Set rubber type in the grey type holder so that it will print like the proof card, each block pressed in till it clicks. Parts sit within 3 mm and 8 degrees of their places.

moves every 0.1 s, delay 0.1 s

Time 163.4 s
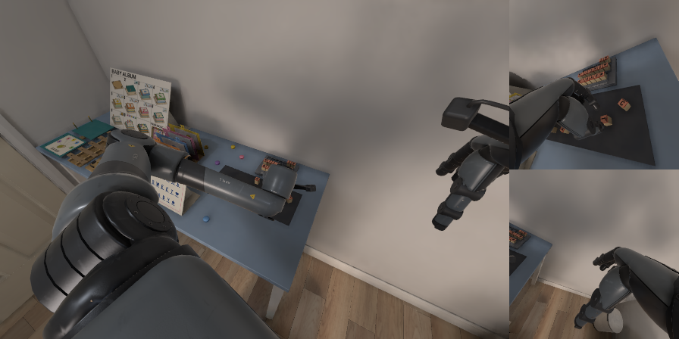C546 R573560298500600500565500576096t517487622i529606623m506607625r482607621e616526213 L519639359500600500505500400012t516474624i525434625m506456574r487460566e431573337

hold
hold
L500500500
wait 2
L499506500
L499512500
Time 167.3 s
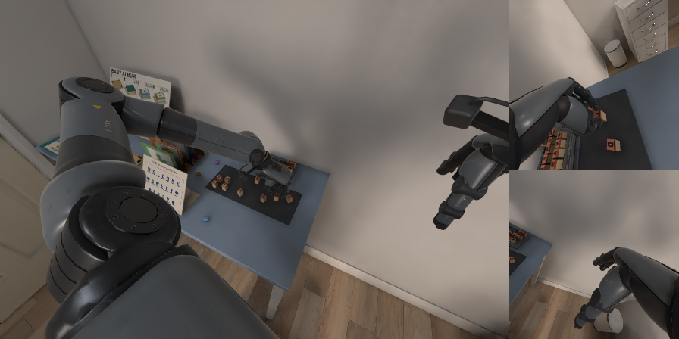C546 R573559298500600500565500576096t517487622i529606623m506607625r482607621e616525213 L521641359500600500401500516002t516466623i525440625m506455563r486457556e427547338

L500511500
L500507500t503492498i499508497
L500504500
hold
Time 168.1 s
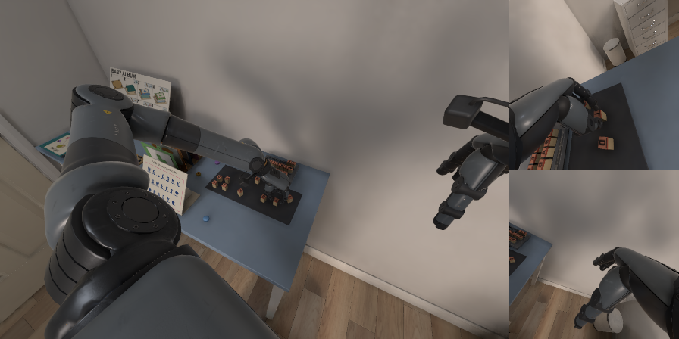C546 R573559298500600500565500576096t517487622i529606623m506607625r482607621e616525213 L521645359500600500401500516003t517466624i525439624m506455563r486457556e428549339

Lt500501500
Lt500502500i500498500
Lt500502500i500498500
Lt500504500i500496500
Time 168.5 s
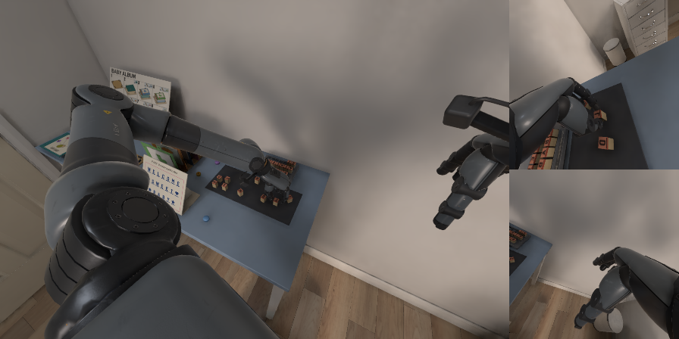C546 R573559298500600500565500576096t517487622i529606623m506607625r482607621e616525213 L521645359500600500401500516006t516469624i525437625m506455563r486457556e428549339

Lt500505500i500497500m500501503r500501503
Li500499500m500501507r500502506
Lm500501508r500502508
Lm500500506r500501506
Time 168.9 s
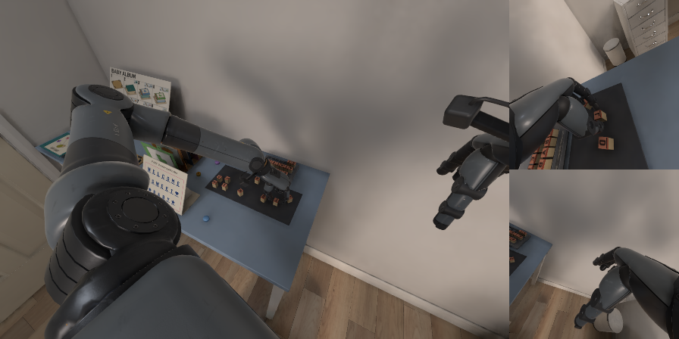C546 R573559298500600500565500576096t517487622i529606623m506607625r482607621e616525213 L521645359500600500401500516011t516473624i525435625m506457570r487459562e428549339

Lm500500505r500500504
Li500499500
Lr500500502
L500499500
L500496500
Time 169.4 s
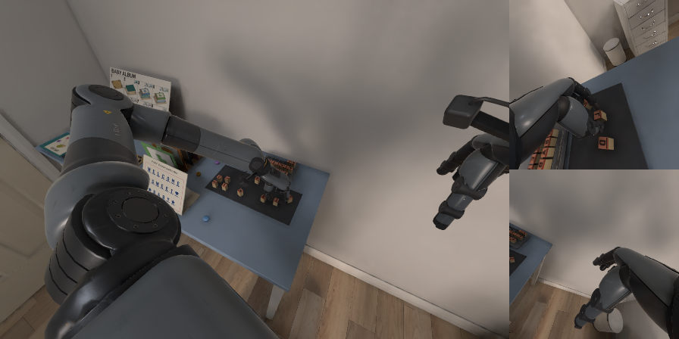C546 R573559298500600500565500576096t517487622i529606623m506607625r482607621e616525213 L521645359500600500401500516012t516473624i525434625m506457574r487460566e427549339

L500492500
L500486500
L500481500
L500482500500493500500
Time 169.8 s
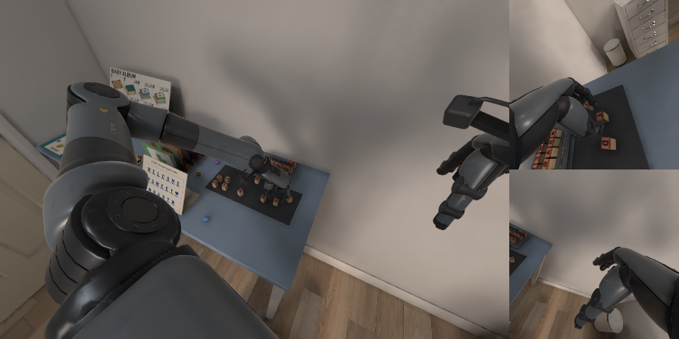C546 R573559298500600500565500576096t517487622i529606623m506607625r482607621e616525213 L521641359500600500401500516012t516473624i525434625m506457574r487460567e426546338

L499487500500483500500
L499492499500477500500
L499497498500475500500
L499500498499475500500e486513492
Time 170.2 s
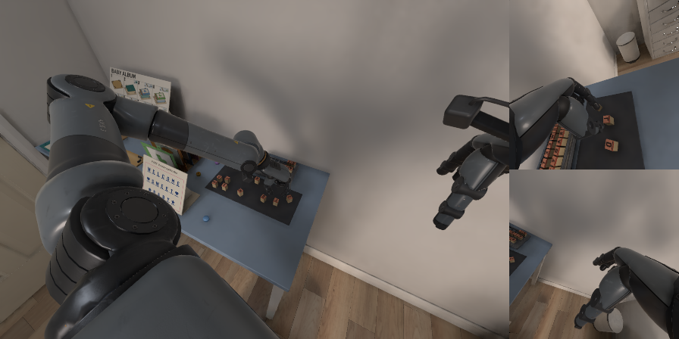C546 R573559298500600500565500576096t517487622i529606623m506607625r482607621e616525213 L520635359499600500400499490012t516473624i525434625m506457574r487460567e422544335

L500501498500471500500
L499501499500466500500e489525493
L500500500501462499500
L500500500501460500500
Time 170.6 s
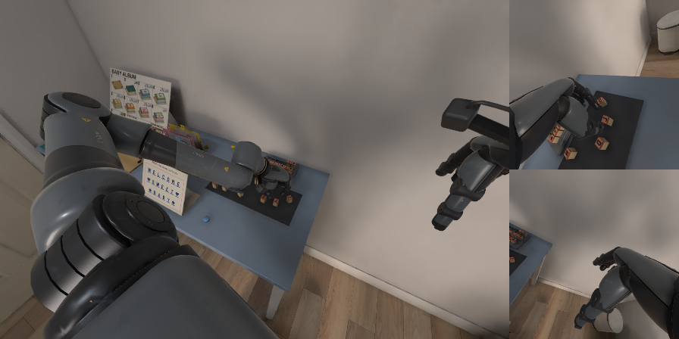C546 R573560298500600500565500576096t517487622i529606623m506607625r482607621e616526212 L520636358499600499415499447012t516473624i525434625m506457574r487460567e417554332

L501500499501460500500
L500500499501460500500e514530506
L500502499500463501500
L500504499500471501500
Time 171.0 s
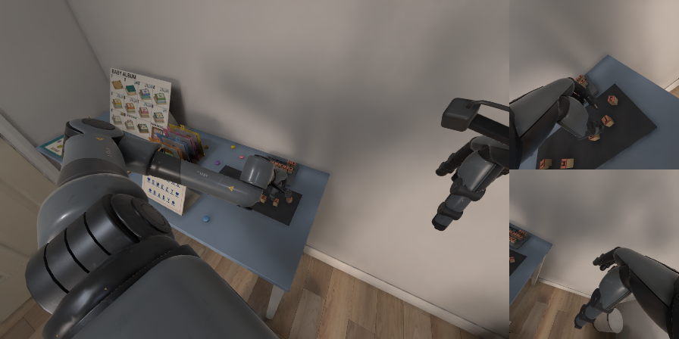C546 R573560298500600500565500576096t517487622i529606623m506607625r482607621e616526213 L520636358501600500461500408012t516473624i525434625m506457574r487460567e422567333

L499507499500480501500
L499508499
L500506499
L500504500
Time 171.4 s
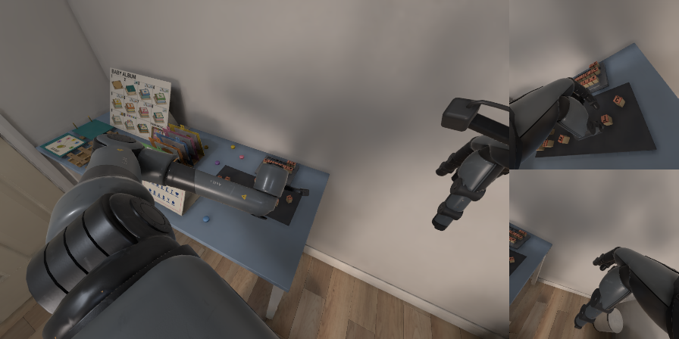C546 R573560298500600500565500576096t517487622i529606623m506607625r482607621e616526213 L520639358500600500484500401012t516473624i525434625m506457574r487460567e425573334

hold
hold
hold
hold
L500506500500497500500
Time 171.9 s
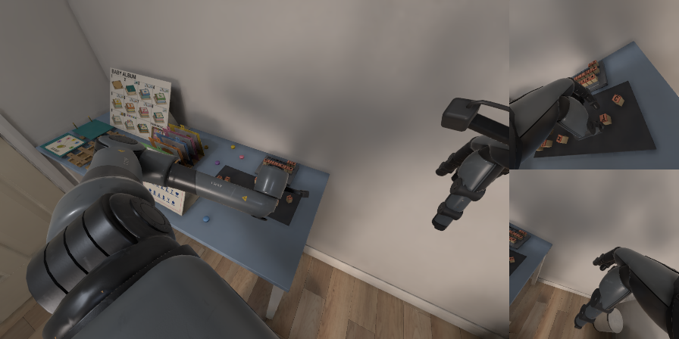C546 R573560298500600500565500576096t517487622i529606623m506607625r482607621e616526213 L520640358500600500484500401012t516473624i525434625m506457574r487460567e426574334

L500512501500494500500
L500514500
L499512500t500497500i500502500
L500508499t500494500i499504500
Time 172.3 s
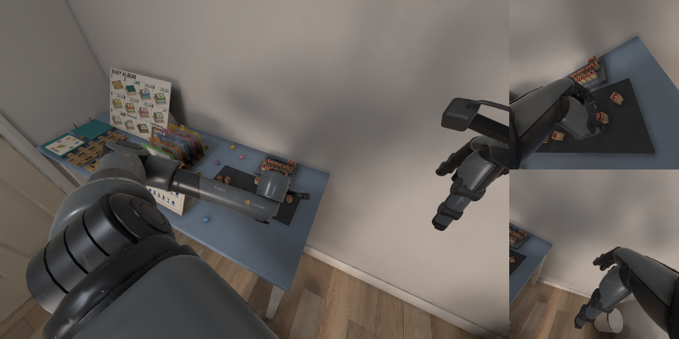C546 R573560298500600500565500576096t517487622i529606623m506607625r482607621e616526212 L520645358500600500489500401011t516473624i525434625m506457574r487460567e427578333

L500505500
Lt500495500i499504500
L500500500t501497499
Lt501488496i499511496m500500498r500500498
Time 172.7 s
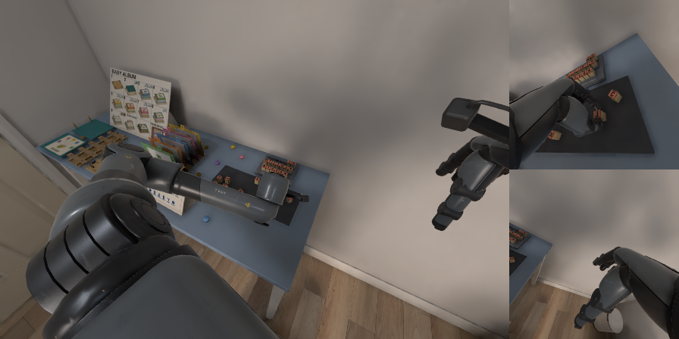C546 R573560298500600500565500576096t517487622i529606623m506607625r482607621e616526213 L520646358500600500489500401004t517467624i525438625m506457574r487460567e427578333

L500498500t502480493i498519492m500500497r500500497
L500491500m500500497
L500482500t504482494m500500497r500500497
L500477500t505484494m500500497r500500497
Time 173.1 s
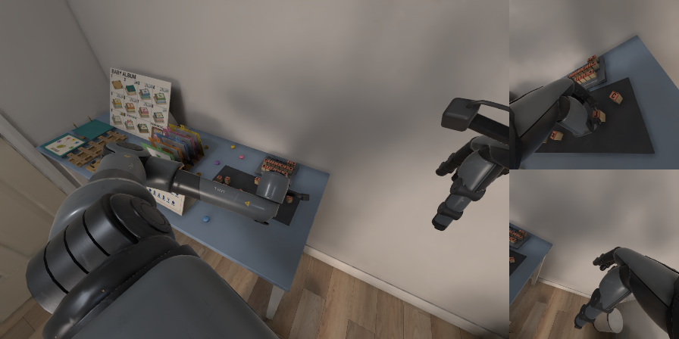C546 R573560298500600500565500576096t517487622i529606623m506607625r482607621e616526212 L520642358500600500489500401000t514465623i525440624m506457571r487459564e427577333

L501475502t506485495i499516494m500500497r500500497e499486505
L503481513t505486495i499515494m500500497r500500497e502488506
L507488527t505487496m500500497r500500497e506493506
L511495541500501500500i499514495m500500497e511498507
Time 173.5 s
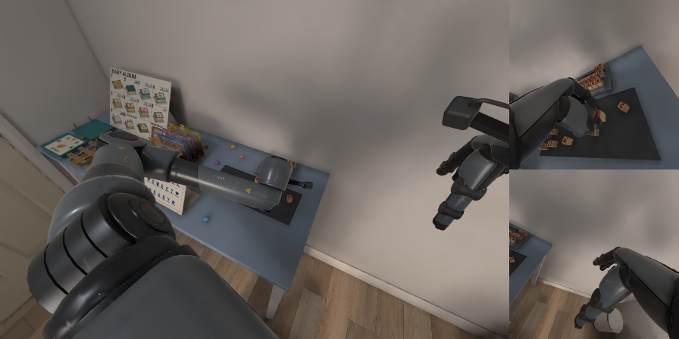C546 R573560298500600500565500576096t517487622i529606623m506607625r482607621e616525213 L521634364500600500489500401000t515465623i525440624m506456567r487459560e428572336

L514499549500502500500m500500497r500499498e516501508
L515500552500502500500t504488496i499513495m500499498
L514499553501502500500
L514499553m500499499r500499499
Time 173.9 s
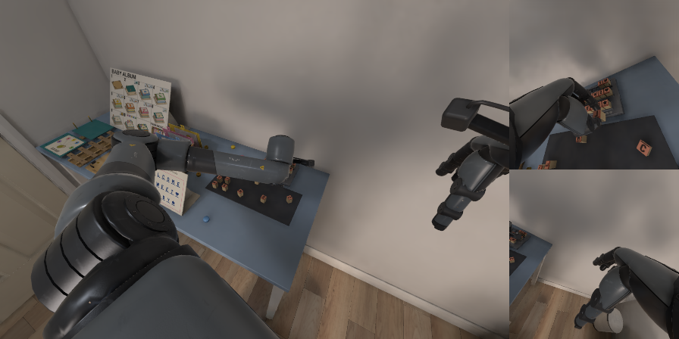C546 R573560298500600500565500576096t517487622i529606623m506607625r482607621e616526212 L527634386499600499486499401001t515465623i525440624m506456564r487459558e436573339

L514500552501501499500
L512502544501502499500r500499499
L509503534
L506505521
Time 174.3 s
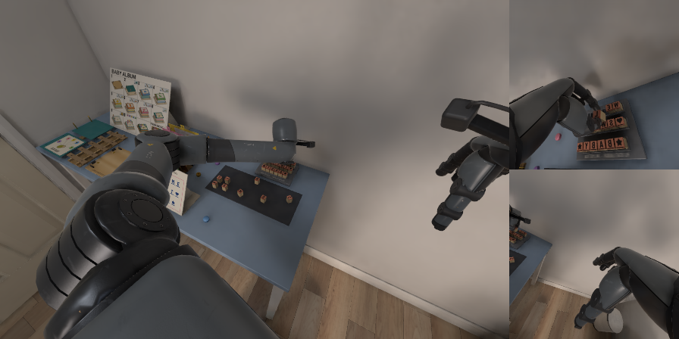C546 R573560298500600500565500576096t517487622i529606623m506607625r482607621e616526212 L533634405500600499484499401001t515465623i525440624m506455564r486457557e446576342

L503506511
L501505504
L500503501e501499501
Le499497501
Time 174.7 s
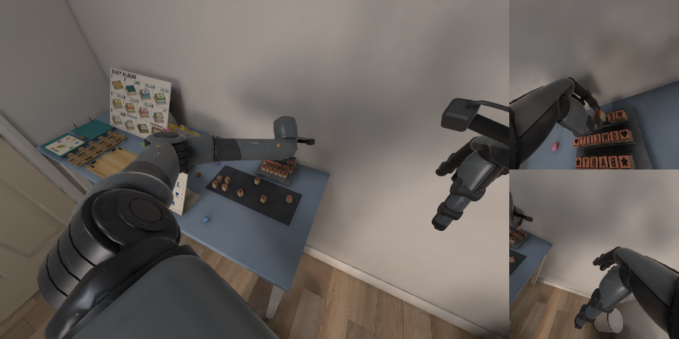C546 R573560298500600500565500576096t517487622i529606623m506607625r482607621e616526213 L534636408500600500484500401001t515465623i525440624m506455564r486457557e449576342

hold
hold
L499502499502495498500
L498505499503491497500
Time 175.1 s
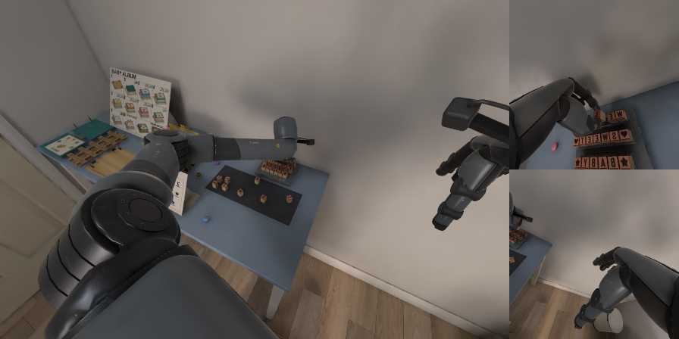C546 R573560298500600500565500576096t517487622i529606623m506607625r482607621e616525213 L533636408501600501487501401001t515465623i525440624m506455564r486457557e448576342

L499509499502494498500
L499511500501498500500
L500512500
L500510500
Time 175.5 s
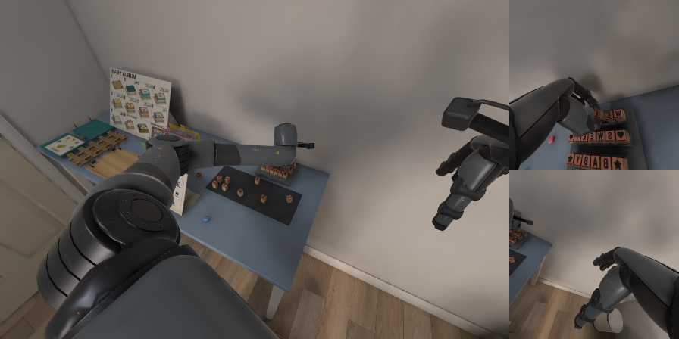C546 R573560298500600500565500576096t517487622i529606623m506607625r482607621e616525213 L533641408503600503492503400001t515465623i525440624m506455564r486457557e449579341

L500508500t505487496i499514495
L500506500
hold
L500503500
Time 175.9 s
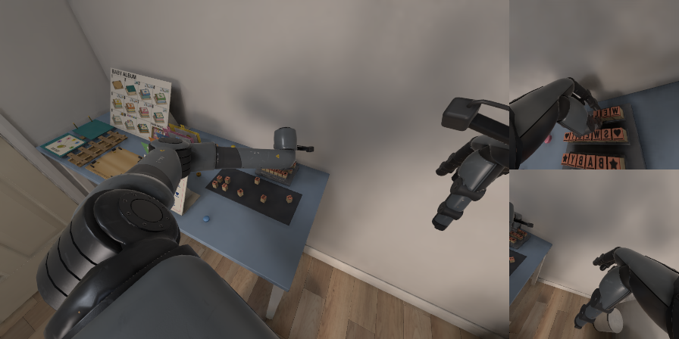C546 R573560298500600500565500576096t517487622i529606623m506607625r482607621e616526213 L533643408503600503492503400002t516466623i525440624m506455564r486457557e450580341

L500501500
hold
Lt503490497i499510496
Lt501497499i500503499
Lt500501500i500499500
